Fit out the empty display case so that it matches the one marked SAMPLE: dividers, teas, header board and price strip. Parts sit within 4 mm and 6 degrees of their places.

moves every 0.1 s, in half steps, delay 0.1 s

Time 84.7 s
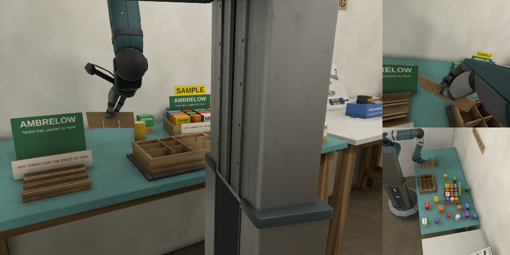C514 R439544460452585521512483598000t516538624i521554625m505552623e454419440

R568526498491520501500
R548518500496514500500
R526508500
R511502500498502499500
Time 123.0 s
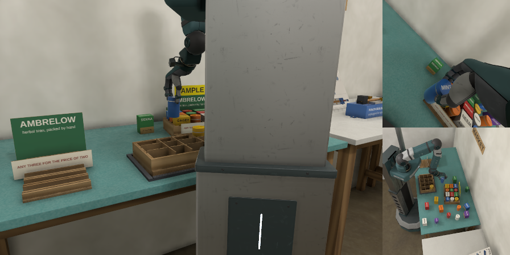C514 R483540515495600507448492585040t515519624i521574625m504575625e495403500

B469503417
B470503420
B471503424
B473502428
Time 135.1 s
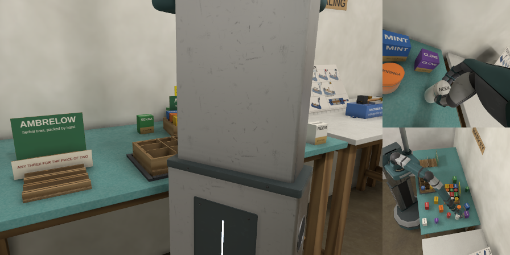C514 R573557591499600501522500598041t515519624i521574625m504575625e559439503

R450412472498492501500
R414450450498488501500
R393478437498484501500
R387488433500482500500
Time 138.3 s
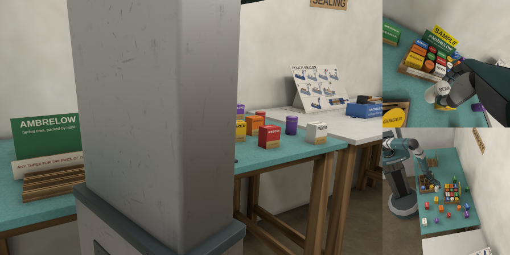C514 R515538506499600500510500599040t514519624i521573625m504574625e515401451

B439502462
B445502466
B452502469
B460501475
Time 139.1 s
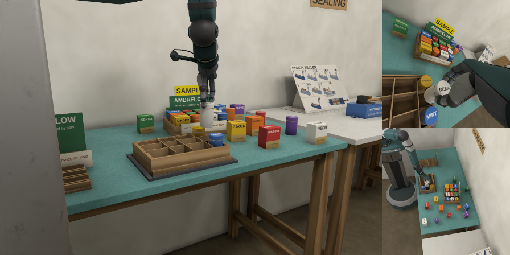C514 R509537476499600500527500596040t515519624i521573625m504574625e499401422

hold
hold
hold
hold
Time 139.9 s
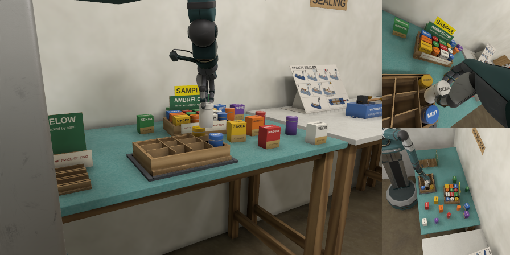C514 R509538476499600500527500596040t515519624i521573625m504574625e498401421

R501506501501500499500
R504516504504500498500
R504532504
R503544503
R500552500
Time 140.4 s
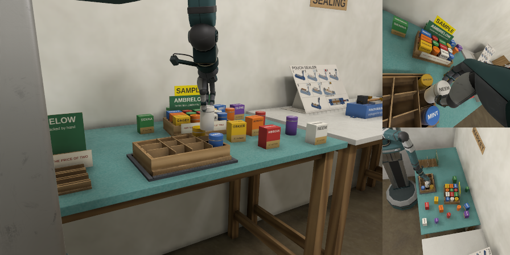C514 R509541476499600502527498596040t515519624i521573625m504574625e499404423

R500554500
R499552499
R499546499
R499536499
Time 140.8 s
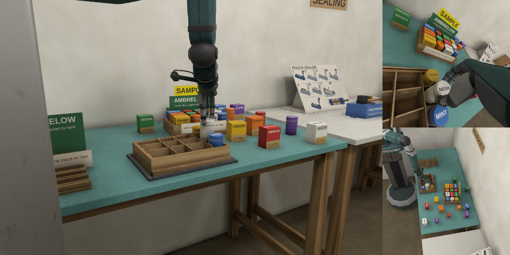C514 R509552476499600502527498596040t515519624i521573625m504574625e500415425

R500526497t502509499
R500514497
hold
hold
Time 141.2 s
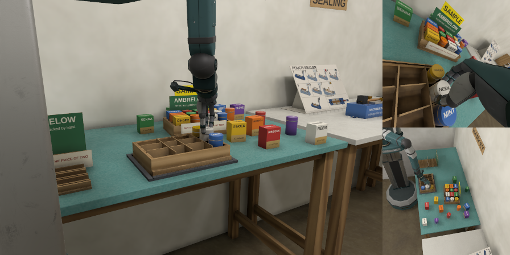C514 R509558476499600502527498596040t516519624i521573625m504574625e500421426

R500500500t500506499i500496499m500498499
Rt500502500i500499500m500499500
Rt500499500i500501500m500501500
Rt500497500i500503500m500503500
Rt500495500i500505500m500505500
Rt500496500
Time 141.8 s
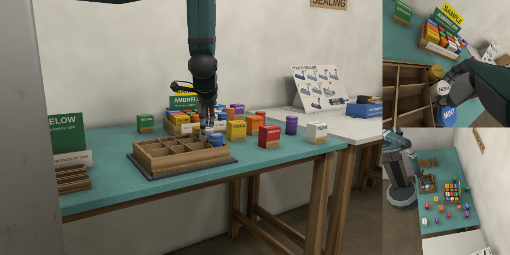C514 R509558476499600502527498596043t516517624i521575625m504576625e500421426

Rt500498500i500503500
hold
R500496500i500501500
R500472500
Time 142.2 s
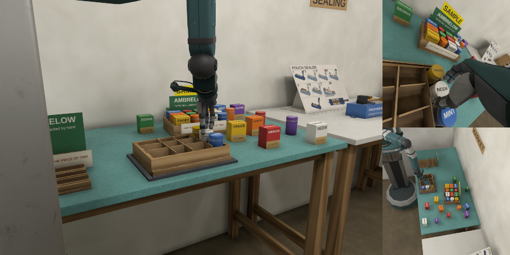C514 R509558476499600502527498596051t516514624i521579625m504580625e500421426

R497446509500496497500
R484436546500480489500
R469438583499464480500
R461440606499456475500
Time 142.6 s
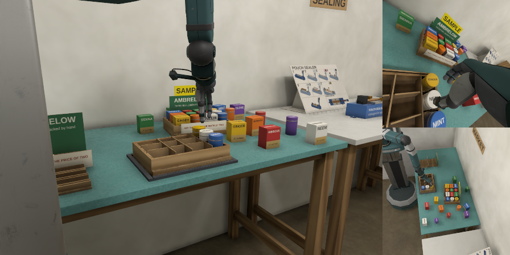C514 R507548482505600502518497598051t516514624i521579625m504580625e498413425

R457442613499454472500
R457442610501454473500
R457442607501456473500
R461448597502462474500
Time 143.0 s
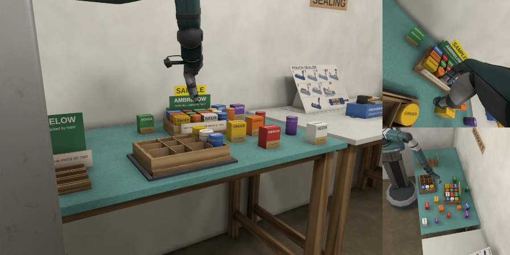C514 R500535506523597506484497599051t516514624i521579625m504580625e490410426

R464456585504468479500
R474466563504476484500
R483476542502484489500
R491490519
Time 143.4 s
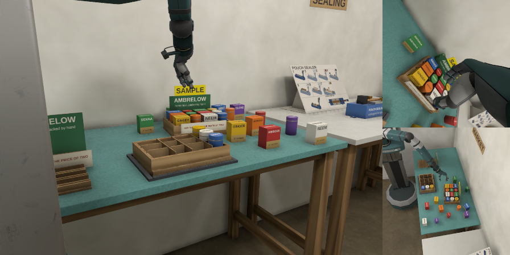C514 R494527522535593514463500593051t516514624i521579625m504580625e485413428

R496498507
hold
R499500499500500500500
hold
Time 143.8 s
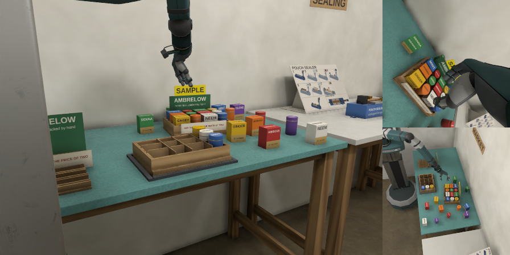C514 R493526524535592515461500592051t516514624i521579625m504580625e484414428

R500498500 B504500502
B512500504
B521500507
B530500510
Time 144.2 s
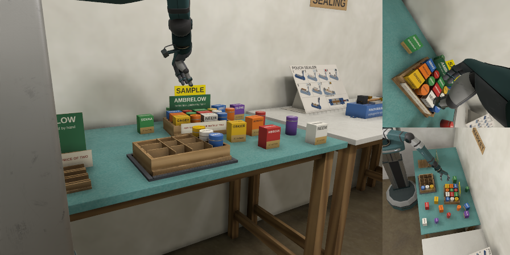C514 R494526525535592515461500592051t516514624i521579625m504580625e485414429

B537500513
B545501516
B551501518
B558501519
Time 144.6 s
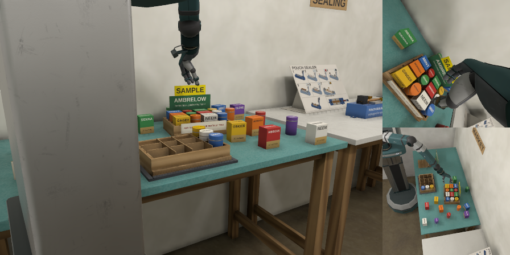C514 R500526536535592516457500590051t516514624i521579625m504580625e494414438

B562501519
R500500500 B567501522
B570502524
B572502525
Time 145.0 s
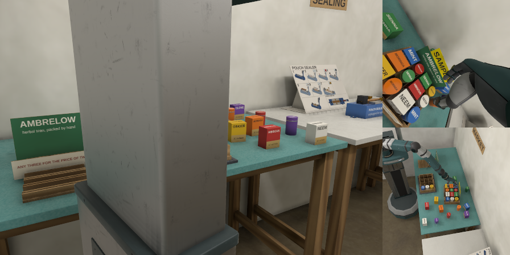C514 R510526553534592518452500588051t516514624i521579625m504580625e509414455

B573502524
B573501522
B572502523
B570502524
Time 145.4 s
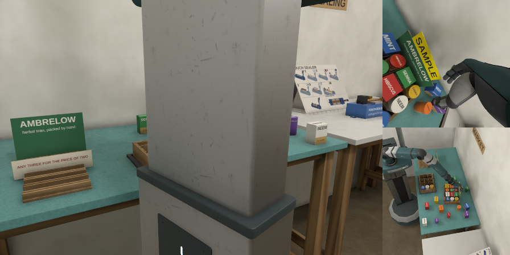C514 R519526574532592521446500584051t516514624i521579625m504580625e526414475

B567502523
R499500498 B563501519
B557501518
R502500499 B551501517
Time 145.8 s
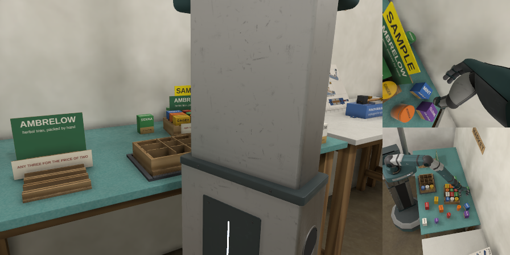C514 R526526593531592523440500580051t516514624i521579625m504580625e539414495

B545501515
B537501512
B529500509
B521500506
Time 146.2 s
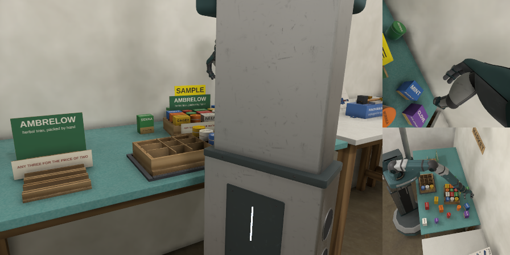C514 R530526605530592524437500577051t516514624i521579625m504580625e548414509

B512500504
hold
hold
hold
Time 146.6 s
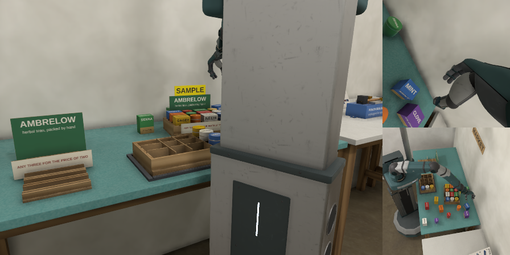C514 R531526608530592524436500577051t516514624i521579625m504580625e551414514

hold
hold
R500520500t499497500i500503500m500503500
R499540498
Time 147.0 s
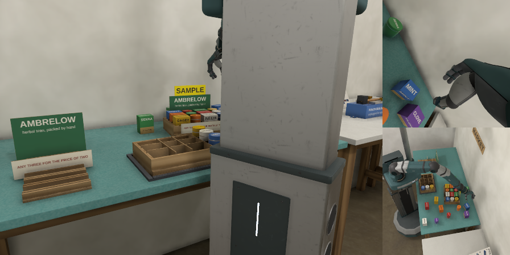C514 R531526608530592524436500577051t516514624i521580625m504580625e550414514

R502564499502498499500
R503580501t500499500
R503592498502498499500
R501592497502498499500
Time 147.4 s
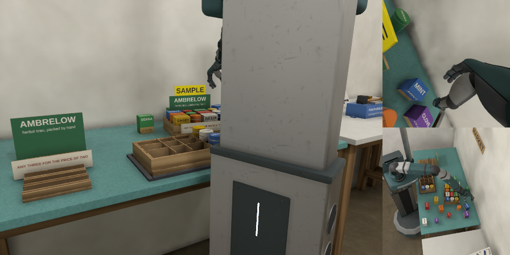C514 R531541608530592525435500576056t515511624i521582625m504582625e550425515

R501588497502498499500
R502580499
R500560500
R499540498
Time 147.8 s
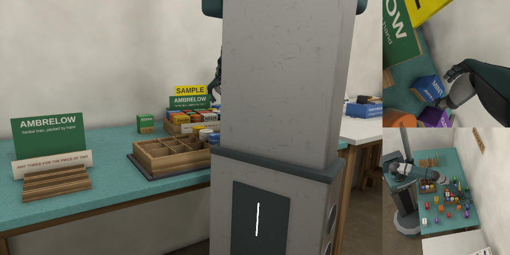C514 R532559608531592526435501576057t515511624i521582625m504582625e550444515

R499526498
R500518500
R500510500
hold
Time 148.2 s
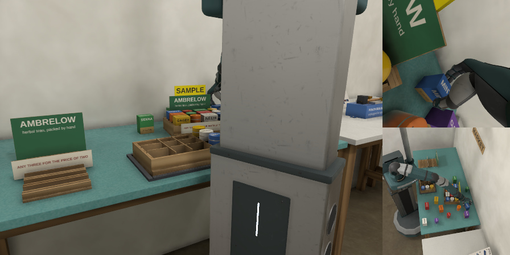C514 R531564608530592526435500576057t515511624i521582625m504582625e551452513

hold
Rt500505500i500495500m500495500
hold
Rt500505500i500495500m500495500
Rt500504500i500495500m500495500
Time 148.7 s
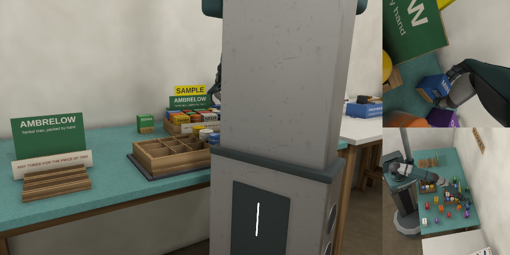C514 R531564608530592526435500576050t515514624i521579625m504579625e551452513

Rt500504500i500495500m500495500
Rt500504500
Rt500503500i500499500m500500499
Rt500507499i500497499m500499499
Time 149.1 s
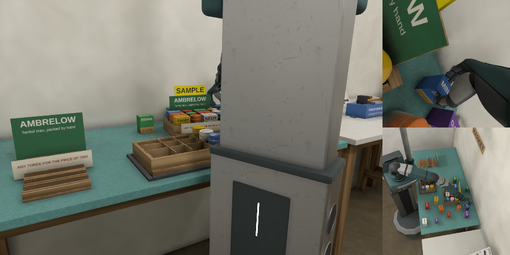C514 R531564608530592526435500576043t515516625i521575625m504575626e551452513

R500496500t500508498i500496499
R500474500t501509499i500495500m500496500
R500444500t501508499i500495499
R499410498i500494499
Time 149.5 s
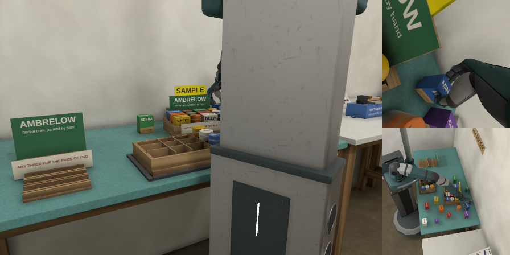C514 R531561608530592526435500576042t515518624i521575626m504575625e551450514

R500390491
R501390465500498500500
R499402434499496498500
R498420407497496499500
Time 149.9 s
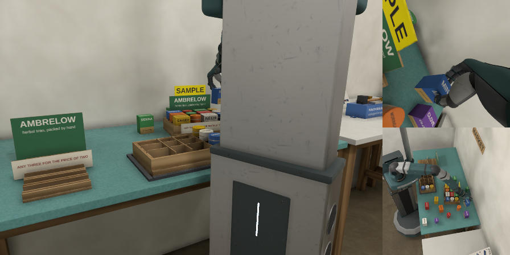C514 R531539603530591527434499575042t516518624i521574625m504575626e550425515

R499440393498496501500
R500478383498494501500
R500514383497494499500
R501540398497494499500
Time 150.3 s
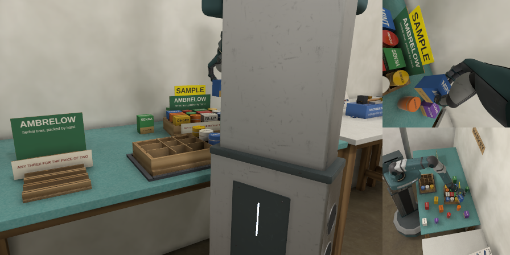C514 R530530580529591528431500573042t516518624i521574625m504575626e548403510

R502546418
R502542439
R501528458500498500500
R501514478
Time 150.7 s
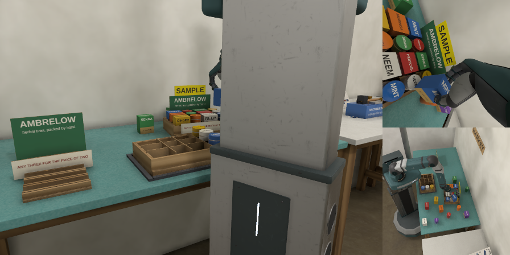C514 R531539565528592528430500571042t516518624i521574625m504575626e546403509

R500504493
hold
R500500500
hold
B496500499
B490500497
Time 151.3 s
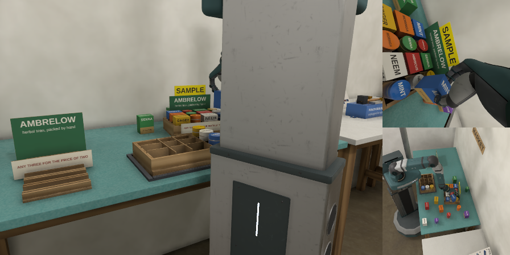C514 R531540563528592528429500570042t516518624i521574625m504575626e545404510

B482500494
B475500492
B467500491
B460500489
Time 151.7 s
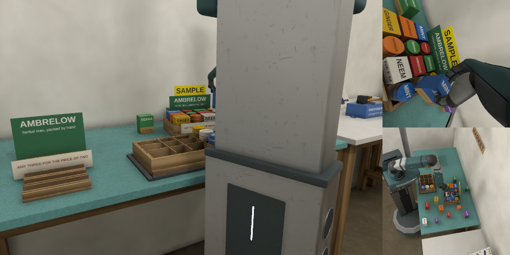C514 R528540558529592528430500571042t516518624i521574625m504575626e542404505

B454501487
B449501485
B444501485
B439501485
